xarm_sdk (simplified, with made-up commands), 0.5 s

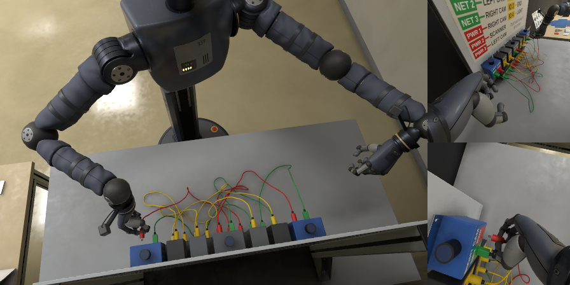R 474 -390 159, 63 38 -68, -32 -67 -67, 3, tips 18 34 105, 19 59 108, 6 45 63, -10 42 56, -22 42 51. L 621 291 297, -40 -24 -88, -52 86 0, 16, tips 17 -25 106, 17 -69 107, 7 -44 74, -10 -40 66, -22 -40 59. Base. Camera 666 -243 1108, -35 21 -91, 49 87 1
right.set_servo_cartesian([474.0, -390.1, 159.3, -135.5, -17.7, -41.9])
right.set_gripper_position(24)
right.move_thumb(17.7, 34.2, 105.3)
right.move_index(19.3, 58.6, 107.5)
right.move_middle(6.2, 45.2, 62.7)
right.move_ring(-10.4, 42.3, 56.0)
right.move_little(-21.9, 41.6, 50.9)
left.set_servo_cartesian([620.6, 290.6, 296.7, 180.0, -28.2, -148.8])
left.set_gripper_position(140)
left.move_thumb(17.4, -25.3, 106.4)
left.move_index(17.2, -68.6, 107.4)
left.move_middle(6.5, -43.6, 74.1)
left.move_ring(-9.8, -39.9, 66.5)
left.move_little(-21.7, -39.6, 59.0)
base.move(0.0, 0.0, 0.0)

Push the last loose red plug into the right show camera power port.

right.set_servo_cartesian([479.6, -392.1, 153.2, -135.3, -17.8, -41.8])
right.set_gripper_position(0)
right.move_thumb(18.9, 43.9, 100.4)
right.move_index(20.8, 47.0, 101.2)
right.move_middle(6.3, 44.4, 63.5)
right.move_ring(-10.6, 42.5, 55.7)
right.move_little(-21.5, 41.6, 50.8)
left.set_servo_cartesian([620.2, 290.9, 296.7, 180.0, -28.3, -148.9])
left.set_gripper_position(141)
left.move_thumb(17.4, -24.8, 106.3)
left.move_index(17.2, -68.5, 107.4)
left.move_middle(6.5, -43.7, 74.2)
left.move_ring(-9.8, -39.9, 66.3)
left.move_little(-21.3, -39.6, 58.4)
base.move(0.1, 0.0, 0.0)
